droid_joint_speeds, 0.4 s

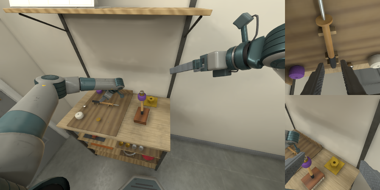R joints 82 48 -43 141 -106 89 62, 539 -139 1301, 67 45 -59, 46 -87 -14, 128. L joints 82 36 -105 87 -125 104 -40, 666 411 927, 6 70 -71, -100 9 0, 38. Torso joints 782. Base. Camera 139 8 1511, 72 8 -69, 11 -99 0

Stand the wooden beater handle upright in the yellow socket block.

[0.00, 0.00, 0.00, 0.00, 0.00, 0.00, -0.01, 0.00, 0.00, 0.00, -0.01, 0.00, -0.02, 0.00, 0.00, 0.70, 0.000, 0.000, 0.000, 0.000]
